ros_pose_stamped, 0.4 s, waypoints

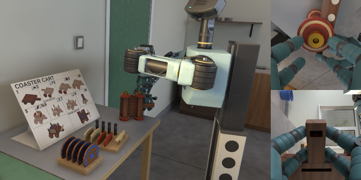R 305 -190 76, -40 91 0, 0 0 100, 19, tips 19 -17 130, 19 18 130, -19 18 130, -19 -17 130. L 333 -155 172, 0 0 -100, 52 -85 0, 33, tips 18 24 131, 19 -25 131, -19 -24 131, -19 24 131. Base. Camera 157 1051 533, 17 -94 -28, -98 -20 5
right_pose: {position: {x: 0.3053, y: -0.1898, z: 0.0755}, orientation: {x: 0.146, y: -0.692, z: -0.692, w: 0.146}}
right_gripper: {position: 0.0191}
right_thumb: {thumb_x: 0.0191, thumb_y: -0.0173, thumb_z: 0.1304}
right_index: {index_x: 0.0186, index_y: 0.0180, index_z: 0.1303}
right_middle: {middle_x: -0.0186, middle_y: 0.0180, middle_z: 0.1303}
right_ring: {ring_x: -0.0186, ring_y: -0.0171, ring_z: 0.1303}
left_pose: {position: {x: 0.3333, y: -0.1554, z: 0.1724}, orientation: {x: -0.963, y: -0.270, z: 0.000, w: 0.001}}
left_gripper: {position: 0.0328}
left_thumb: {thumb_x: 0.0183, thumb_y: 0.0241, thumb_z: 0.1308}
left_index: {index_x: 0.0186, index_y: -0.0248, index_z: 0.1306}
left_middle: {middle_x: -0.0186, middle_y: -0.0243, middle_z: 0.1308}
left_ring: {ring_x: -0.0186, ring_y: 0.0243, ring_z: 0.1309}
base: {forward: 0.0000, left: 0.0000, turn_left: 0.000}

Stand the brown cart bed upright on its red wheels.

right_pose: {position: {x: 0.3052, y: -0.1899, z: 0.0756}, orientation: {x: 0.146, y: -0.692, z: -0.692, w: 0.146}}
right_gripper: {position: 0.0042}
right_thumb: {thumb_x: 0.0192, thumb_y: 0.0077, thumb_z: 0.1185}
right_index: {index_x: 0.0186, index_y: -0.0217, index_z: 0.1041}
right_middle: {middle_x: -0.0186, middle_y: -0.0217, middle_z: 0.1041}
right_ring: {ring_x: -0.0186, ring_y: 0.0229, ring_z: 0.1018}
left_pose: {position: {x: 0.3489, y: -0.1641, z: 0.1724}, orientation: {x: -0.718, y: -0.696, z: 0.001, w: 0.002}}
left_gripper: {position: 0.0334}
left_thumb: {thumb_x: 0.0183, thumb_y: 0.0246, thumb_z: 0.1315}
left_index: {index_x: 0.0186, index_y: -0.0249, index_z: 0.1306}
left_middle: {middle_x: -0.0186, middle_y: -0.0246, middle_z: 0.1309}
left_ring: {ring_x: -0.0186, ring_y: 0.0236, ring_z: 0.1309}
base: {forward: -0.0001, left: 0.0000, turn_left: 0.000}
